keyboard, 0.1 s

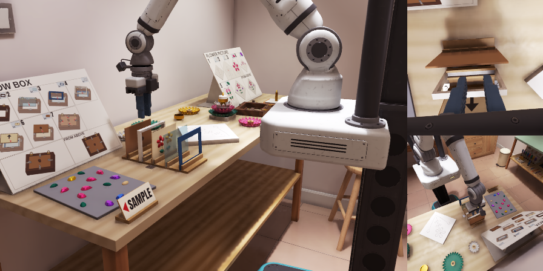R -191 300 1166, 1 100 1, 47 -1 88, 23. Base. Camera 1200, 0 31 95, 100 0 0

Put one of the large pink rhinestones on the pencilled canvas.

> a14 s20 e2
